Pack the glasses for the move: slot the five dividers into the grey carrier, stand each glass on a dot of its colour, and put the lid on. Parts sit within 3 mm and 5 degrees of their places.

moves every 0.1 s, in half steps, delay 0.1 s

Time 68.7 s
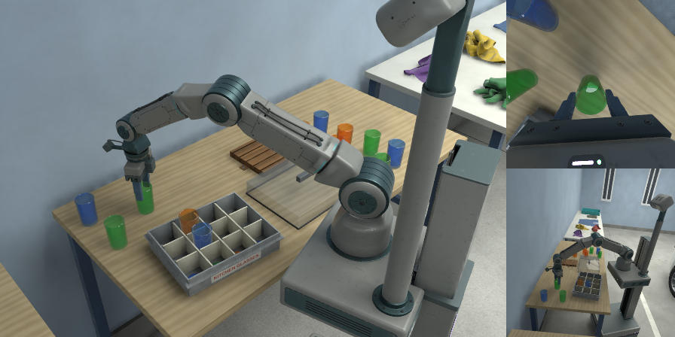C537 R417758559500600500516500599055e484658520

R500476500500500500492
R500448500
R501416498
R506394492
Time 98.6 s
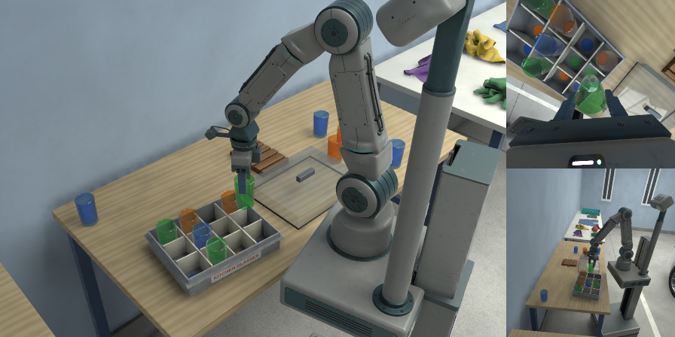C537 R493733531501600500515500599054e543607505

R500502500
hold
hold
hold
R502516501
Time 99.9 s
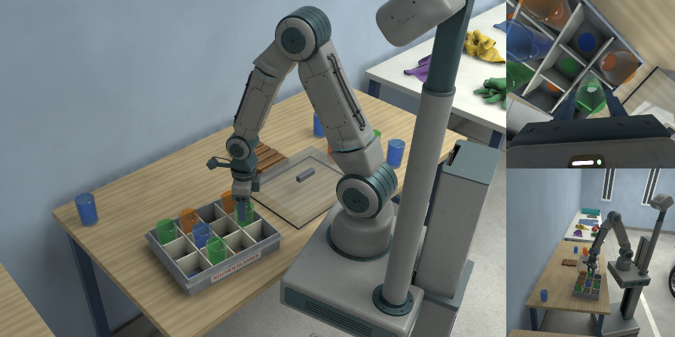C537 R493755531500600500515500599054e525616517

hold
hold
hold
hold
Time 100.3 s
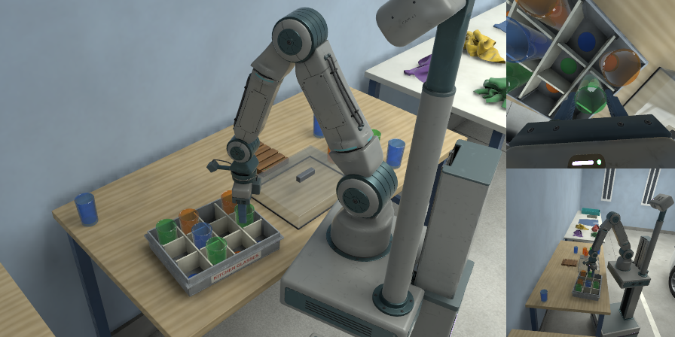C537 R493756531500600500515500599054e525617517

R500502500500500500515
hold
hold
hold
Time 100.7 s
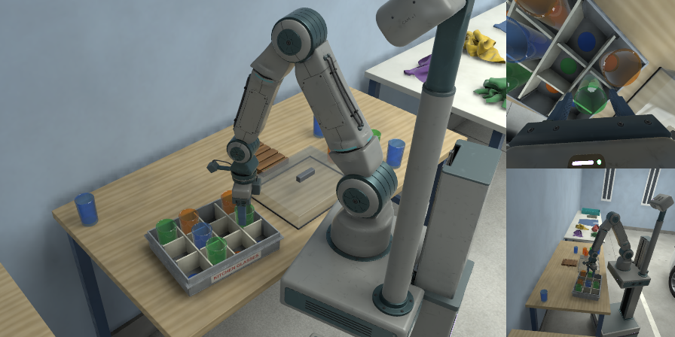C537 R493757531500600500515500599069e524617517

R502490501
R500472500
R503450502
R508430509
R524432528
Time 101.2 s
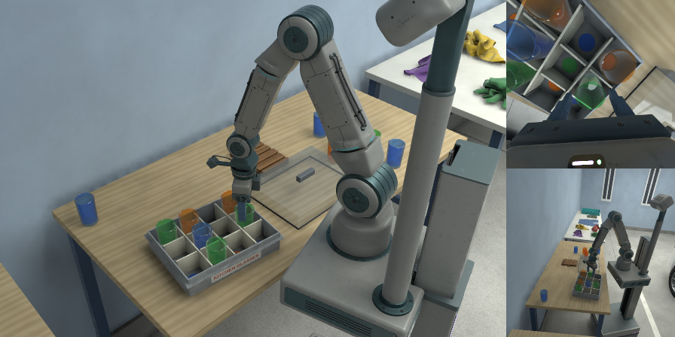C537 R494750532500600500515500599069e533612513

R545456557500496500500
R566482582498492499515
R581496599498490499500
R589498608500488500500
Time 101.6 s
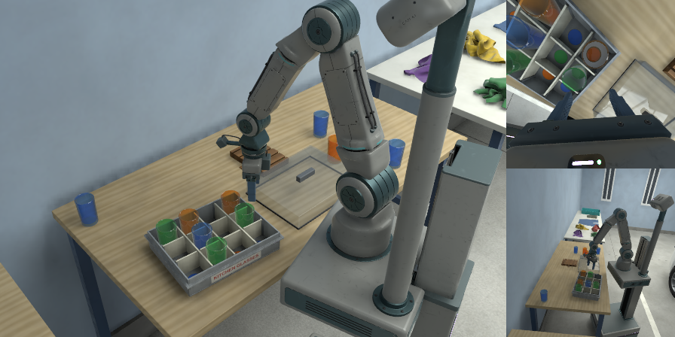C537 R504742544500600500512500599084e543610515

R592500607500486500500
R591500609501484498500
R589500610501484498500
R589500610501482498500
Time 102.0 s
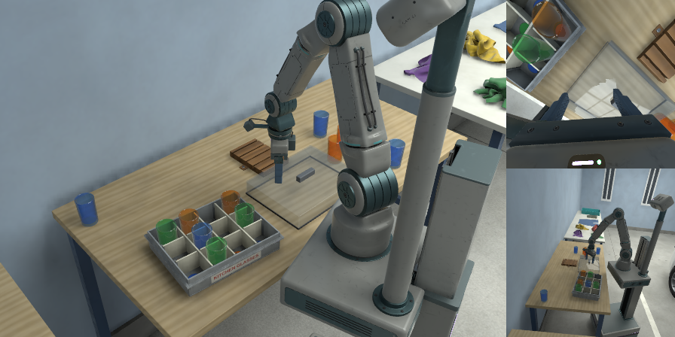C537 R522741566500600500502500600084e550611525

R591500609500482500500
R591500609500482500500
R591500609503484500500
R591500609503484500500
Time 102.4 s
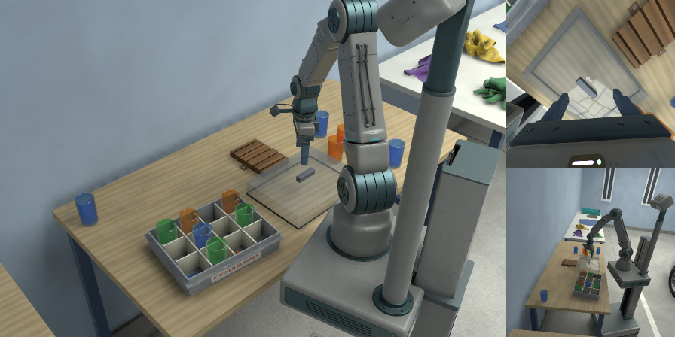C537 R541741588500600499489501599084e558616537

R589498608501486498500
R587498606500488500500
R583500603500490500500
R570504583501492498500
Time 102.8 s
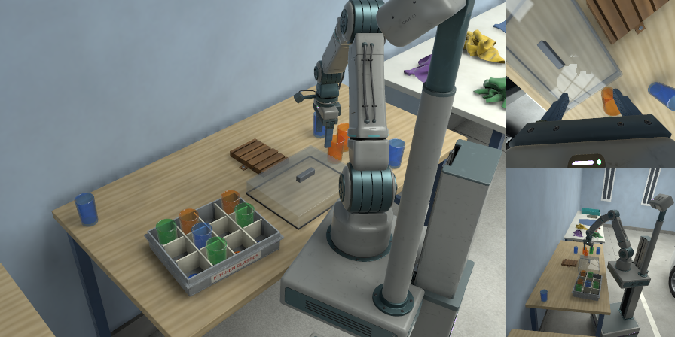C537 R559741610500600499480501598084e567624549

R548512556
R526520532503498500500
R512528517
R504524508
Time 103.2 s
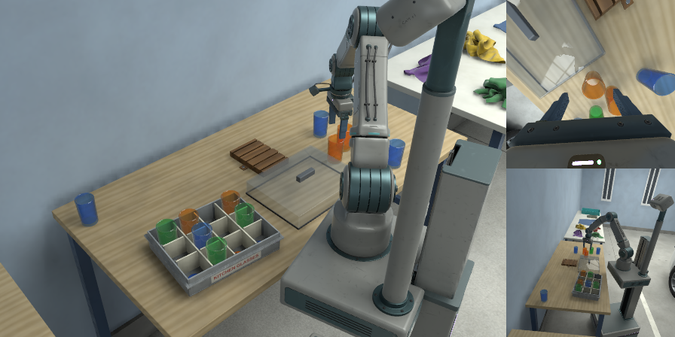C537 R568744621500600500477500597084e571629555

R500514503
hold
hold
hold
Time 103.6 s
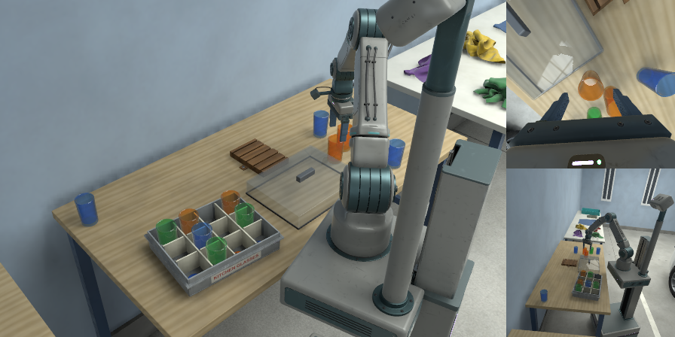C537 R568747622500600500477500597084e571630556

hold
R500510500
R499522502
R499538502
R499544502
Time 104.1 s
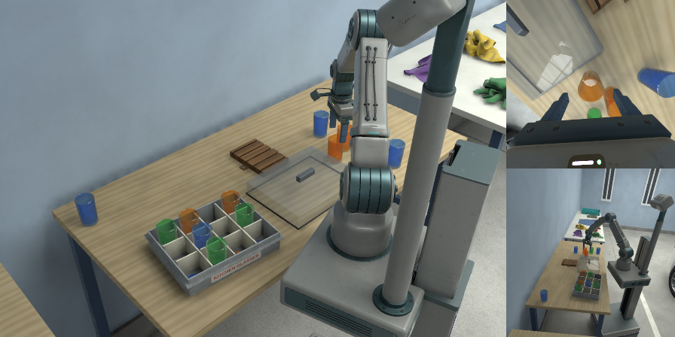C537 R568750622500600500477500597084e571632558

R500540500
R500530500
R500516500
hold
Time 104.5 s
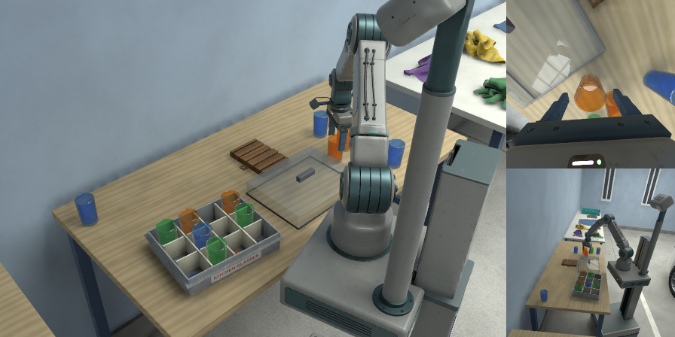C537 R568757622500600500477500597084e571635561

hold
hold
hold
R501500498500500500465
hold
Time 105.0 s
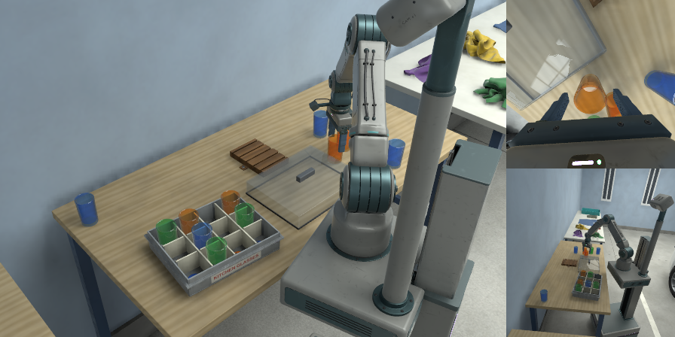C537 R568757622500600500477500597076e571635561

hold
hold
R500490500
R500474500500500500492
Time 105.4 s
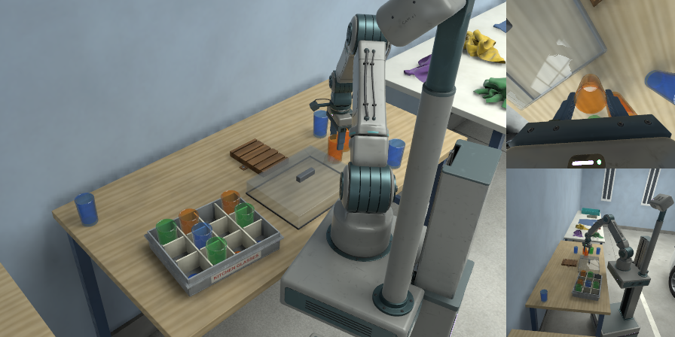C537 R568757622500600500477500597055e571635561

R497442500
R498408499
R490386493
R473386482
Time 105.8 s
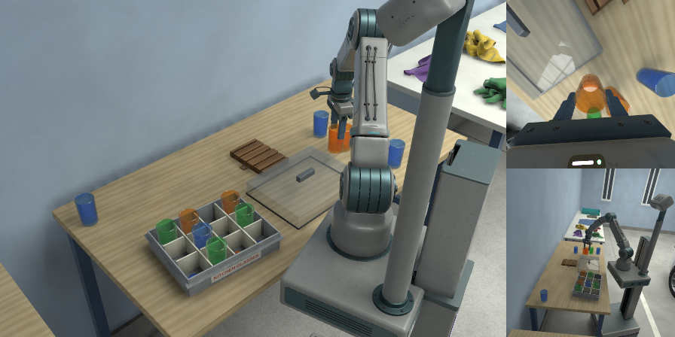C537 R568741622500600500477500597055e570627553

R444408465500502500500
R415440446500506500500
R396470432498508499500
R387490424497510500500
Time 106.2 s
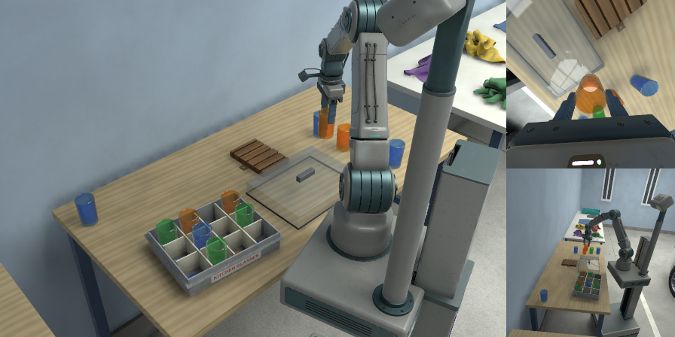C537 R552727612500600500480500598055e563618540

R384498425499512502500
R382500423500514500500
R382498423500512500500
R384500422500512500500
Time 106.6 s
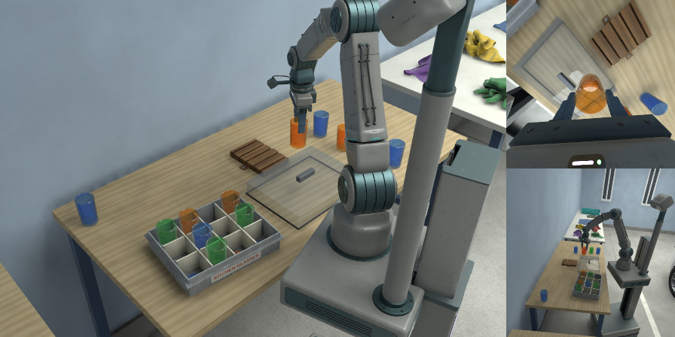C537 R528727596501600500489500599055e554614532

R388500420499512502500
R391500412499512502500
R400498404499512502500
R411498392500510500500
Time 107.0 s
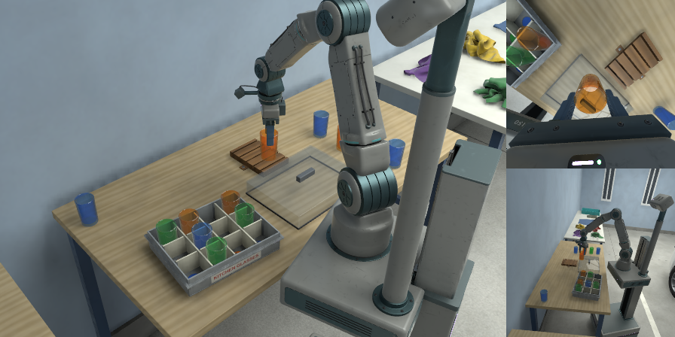C537 R506727579500600500498500600055e547612525

R425498383500508500500
R439500376500508500500
R456500369499508502500
R470498364499510502500
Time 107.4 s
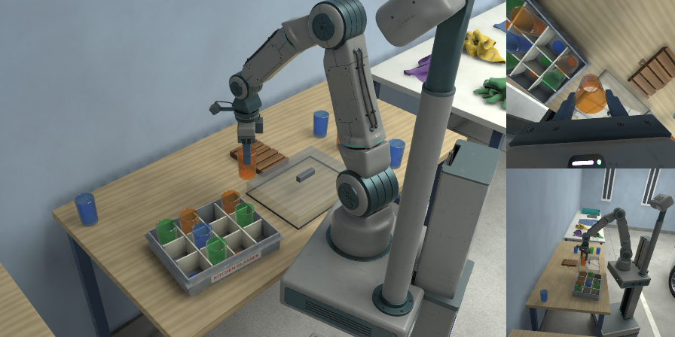C537 R493727554500600501504499600055e544609514

R482498361499512502500
R489498362498512499500
R494500365498512499500
R496500369498510499500
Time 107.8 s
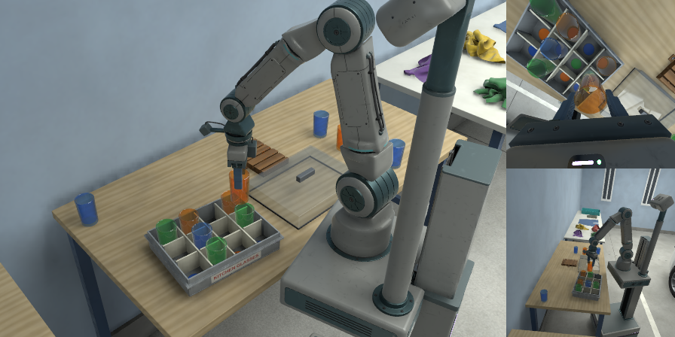C537 R490727526501600501512499599055e547606502

R498506390
R496514422499504502500
R497526455
R500534477
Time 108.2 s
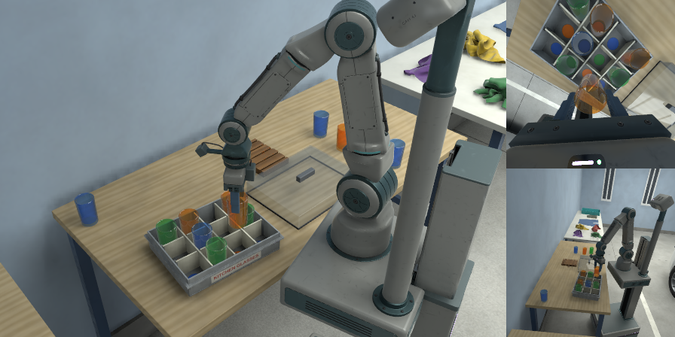C537 R490730508500600501515499599055e547605498

R500528490
R500514497
hold
hold
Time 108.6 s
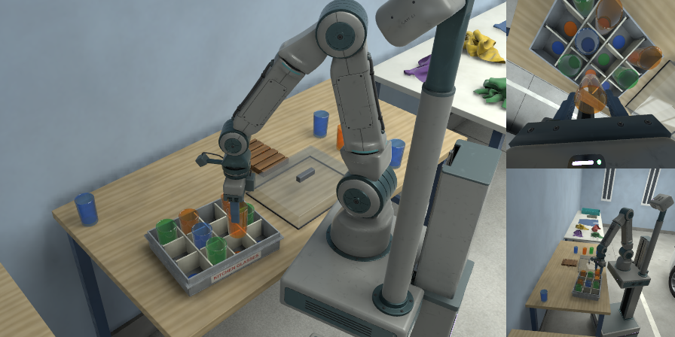C537 R490734507500600500515500599055e544606499

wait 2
R500516500
R500536500
R500568500
R500586500
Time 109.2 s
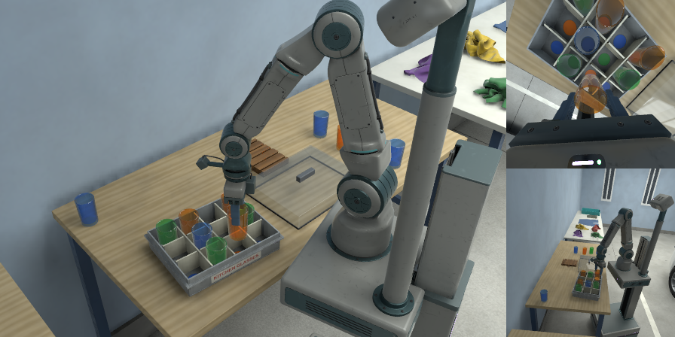C537 R490739507500600500515500599055e537608503

R501582498
R500564500
R502542501
R502526501
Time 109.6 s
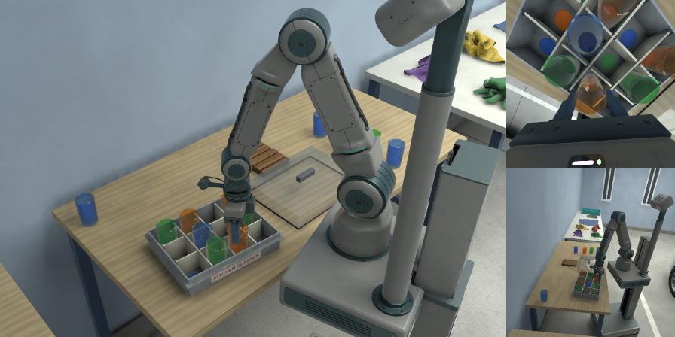C537 R490754507500600500515500599055e523615507

R500510500
hold
hold
hold
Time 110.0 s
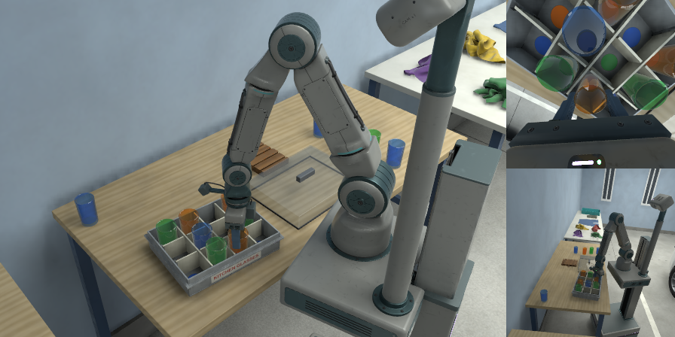C537 R490756507500600500515500599055e521616507

hold
R500502500500500500514
hold
hold
hold
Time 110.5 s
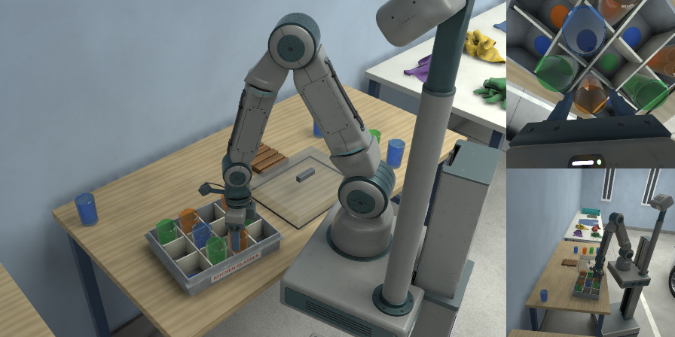C537 R490757507500600500515500599069e521616507

R500490500
R500474500
R503450502
R508428509
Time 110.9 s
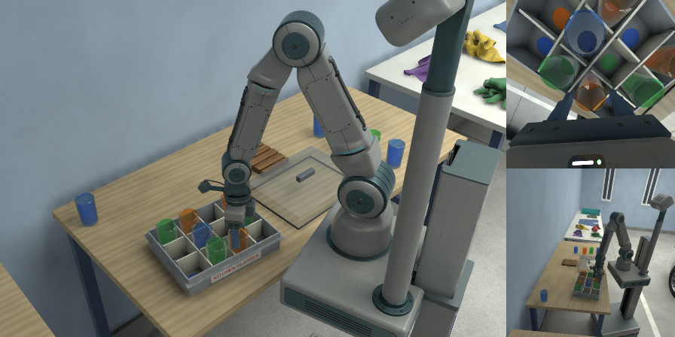C537 R490752507500600500515500599069e527613506

R520432530
R538456559
R556482588498500499515
R570494606
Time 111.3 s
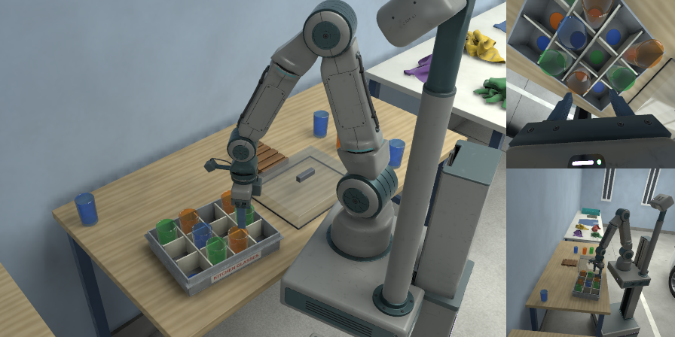C537 R497742518500600500515500599069e541608506

R579498615
R579500618
R578500619
R578500619
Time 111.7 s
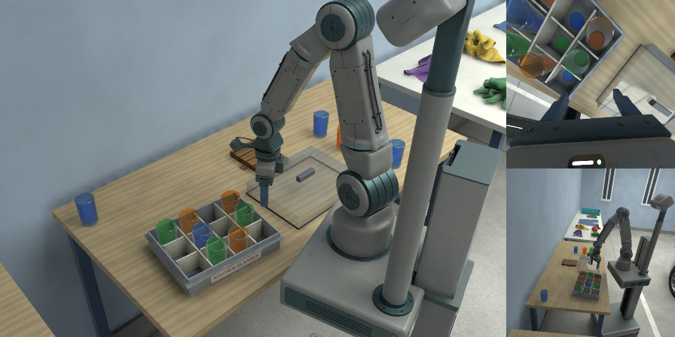C537 R513741541500600499515501599084e548608513

R578500619
R578500619
R578500619
R578500619e532518557
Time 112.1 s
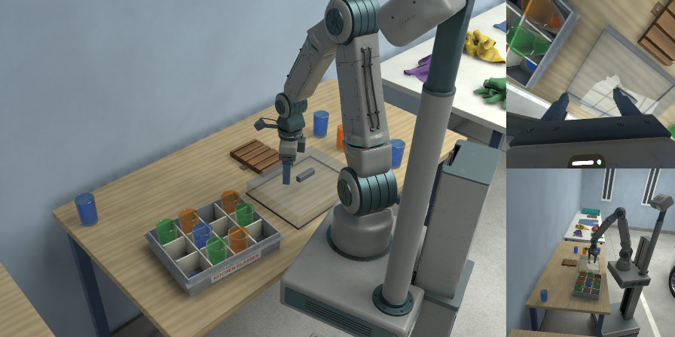C537 R528741565499600499515501599084e554610523

R579500618e534522561
R579500618e534526561
R576500618e531528561
R576500618e533532563
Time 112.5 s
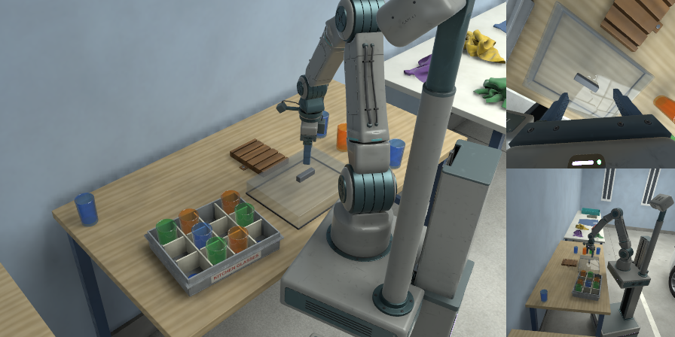C537 R544741589500600499515501599084e561615535

R577500616e536536562
R579500618
R577500616
R576500618
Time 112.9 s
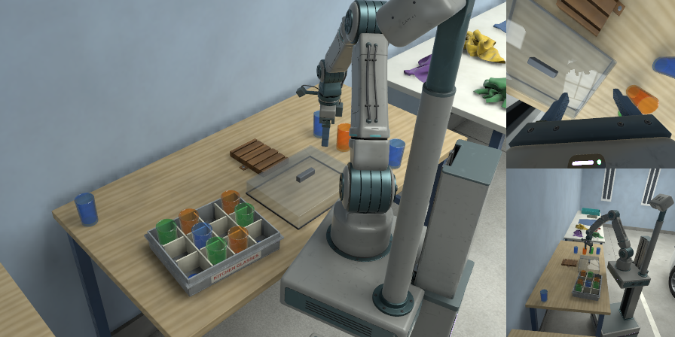C537 R560741613500600499515501599084e568624549

R574500614
R572500610
R560504590
R541512561
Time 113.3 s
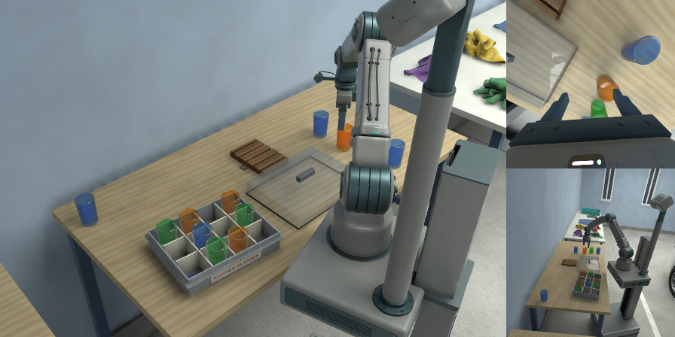C537 R575742635500600499516501599084e575636561

R522520534503500500500
R510526517
R504524508
R502514504
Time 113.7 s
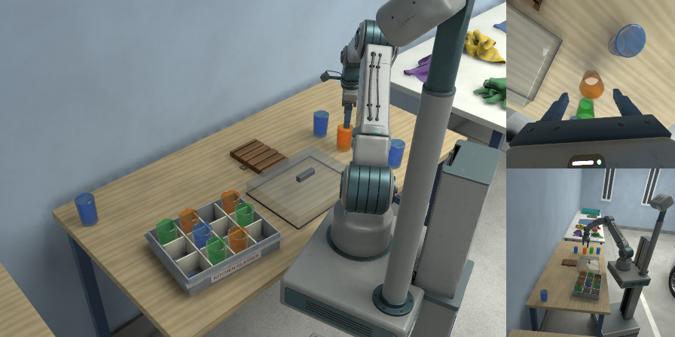C537 R578746640500600500515501599084e577641565

hold
hold
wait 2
R498510499
R497522500
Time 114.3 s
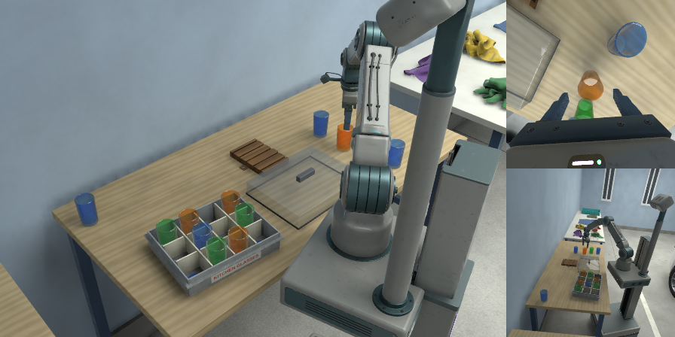C537 R579747640500600500515500599084e577642565

R499536502
R499542502
R500540500
R498530499
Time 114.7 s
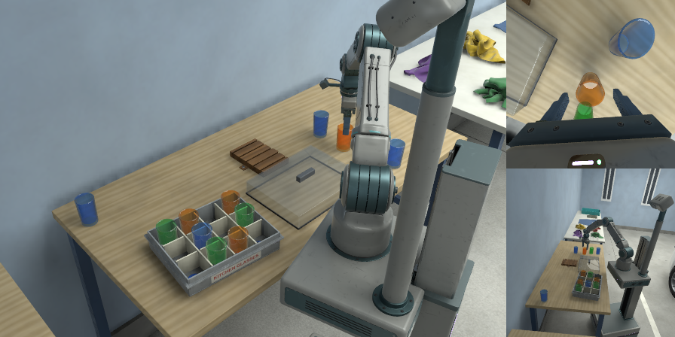C537 R578754640500600500515500599084e577646568

R500516500
hold
hold
hold
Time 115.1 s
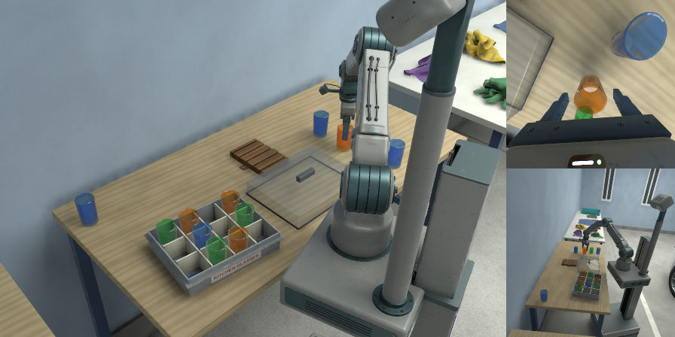C537 R578757640500600500516500599084e577647569

hold
R500500500500500500465
hold
hold
hold
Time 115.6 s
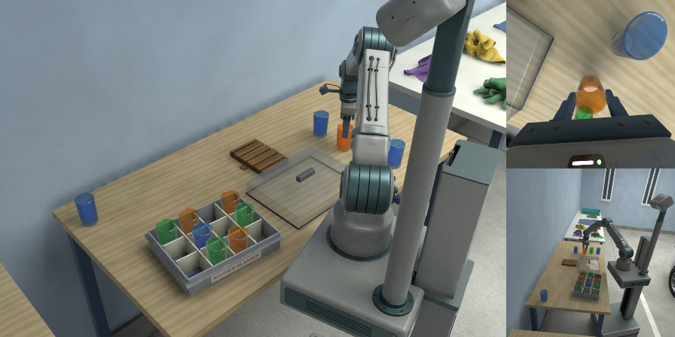C537 R578757640500600500516500599055e577647569

R500490500
R500474500500500500492
R500444500
R498408499
R492388491
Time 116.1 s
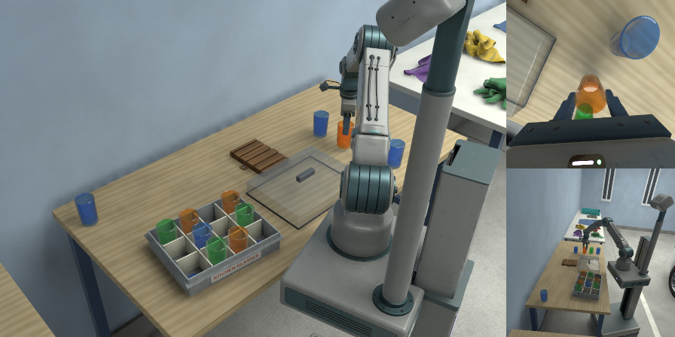C537 R578750640500600500515500599055e577642565

R480386477
R459408454
R436438429
R416468409
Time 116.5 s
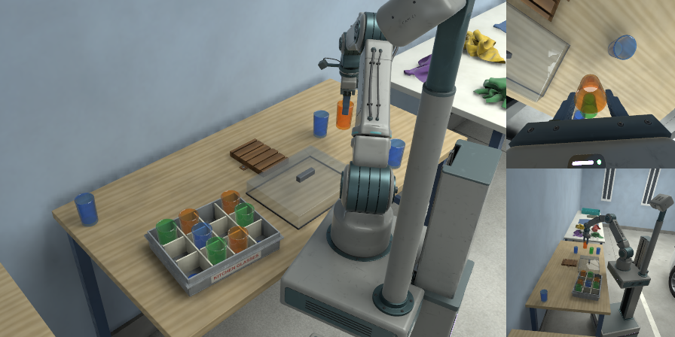C537 R573729634500600500516500599055e573628554

R408486400
R407496397
R409500398
R407500397
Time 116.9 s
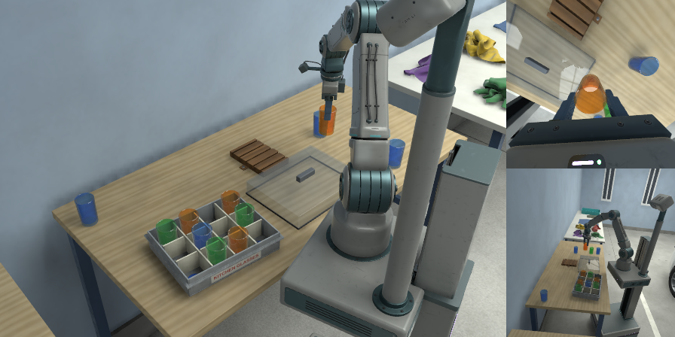C537 R554727613500600500515500599055e564618540

R407500397
R407498397
R407498397
R407498397
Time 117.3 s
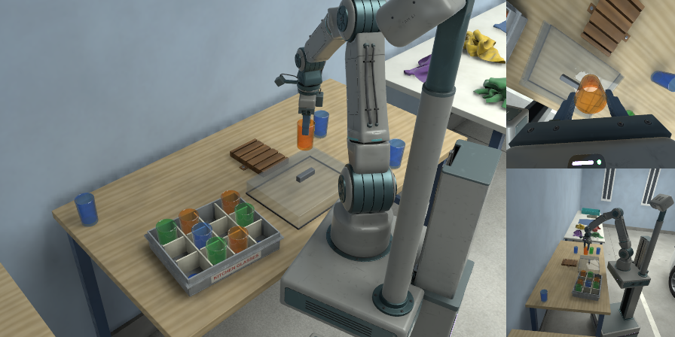C537 R535727592500600500515500599055e558611527

R407500397
R407500397
R406500399
R406498399
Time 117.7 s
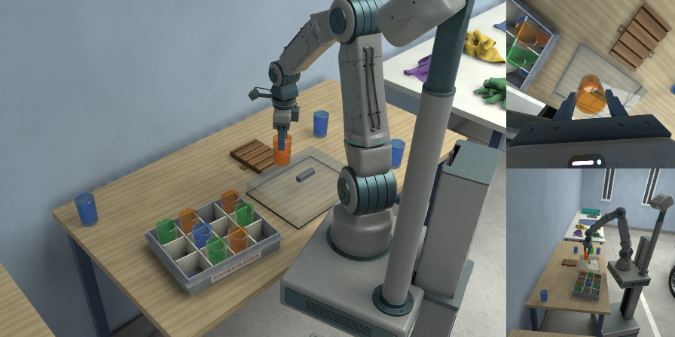C537 R516727572500600500515499599055e552608518

R407498397
R407498397
R407500397
R409500398
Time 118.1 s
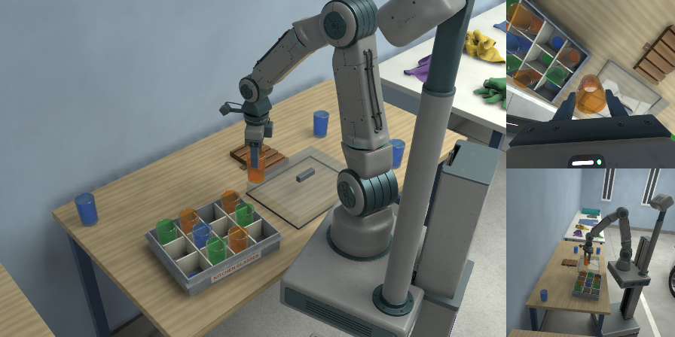C537 R497727551500600501516499599055e547608512

R408500400e465508496
R406498399
R406500399
R407500397
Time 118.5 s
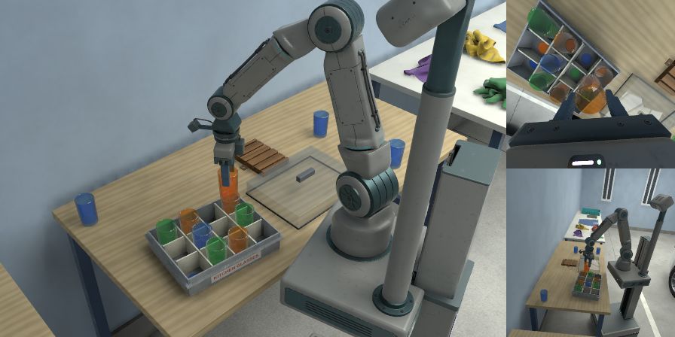C537 R478727530501600500515499599055e538610511

R407500397
R411498402
R419500411
R436506429
